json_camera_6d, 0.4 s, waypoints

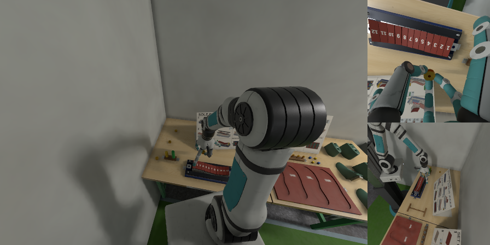R 127 188 789, -1 72 69, -61 -56 57, 19, tips 0 -17 145, 112 -36 129, 11 15 146, -9 14 145, -110 -36 130. Base. Camera 1634, 0 -72 -69
{"arm": {"position": [0.127, 0.188, 0.789], "rotation": [-0.794, 0.415, -0.445, -0.608, -0.556, 0.566], "gripper": 0.019, "thumb": [0.000, -0.017, 0.145], "index": [0.112, -0.036, 0.129], "middle": [0.011, 0.015, 0.146], "ring": [-0.009, 0.014, 0.145], "little": [-0.110, -0.036, 0.130]}, "base": [0.000, 0.000, 0.000]}

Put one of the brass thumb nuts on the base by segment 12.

{"arm": {"position": [0.267, 0.222, 0.765], "rotation": [-0.778, 0.431, -0.457, -0.628, -0.540, 0.561], "gripper": 0.004, "thumb": [0.000, -0.001, 0.135], "index": [0.111, -0.036, 0.130], "middle": [0.002, 0.000, 0.136], "ring": [-0.001, 0.003, 0.137], "little": [-0.111, -0.036, 0.130]}, "base": [0.000, 0.000, 0.000]}
